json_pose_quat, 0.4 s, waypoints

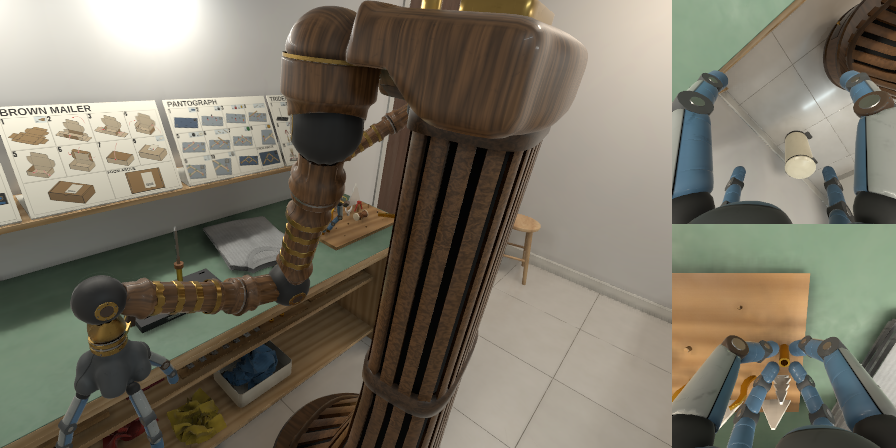R 514 -435 57, 0 1 -100, 81 58 1, 28, tips 0 -24 179, 24 0 179, 0 24 179, -24 0 179. L 305 547 68, 0 0 -100, 0 -100 0, 195, tips 0 110 179, 110 0 179, 0 -110 179, -110 0 179. Base. Camera -283 774 791, 47 -76 -45, -82 -56 10
{"right": {"position": [0.514, -0.435, 0.057], "rotation": [0.000, 0.458, 0.889, 0.003], "gripper": 0.028, "thumb": [0.000, -0.024, 0.179], "index": [0.024, 0.000, 0.179], "middle": [0.000, 0.024, 0.179], "ring": [-0.024, 0.000, 0.179]}, "left": {"position": [0.305, 0.547, 0.068], "rotation": [0.001, -1.000, 0.000, 0.001], "gripper": 0.195, "thumb": [0.000, 0.110, 0.179], "index": [0.110, 0.000, 0.179], "middle": [0.000, -0.110, 0.179], "ring": [-0.110, 0.000, 0.179]}, "base": [0.000, 0.000, 0.000]}

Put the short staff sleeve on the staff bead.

{"right": {"position": [0.513, -0.434, 0.056], "rotation": [0.001, 0.458, 0.889, 0.003], "gripper": 0.022, "thumb": [0.000, -0.020, 0.179], "index": [0.020, 0.000, 0.179], "middle": [0.000, 0.020, 0.179], "ring": [-0.020, 0.000, 0.179]}, "left": {"position": [0.305, 0.548, 0.068]}}
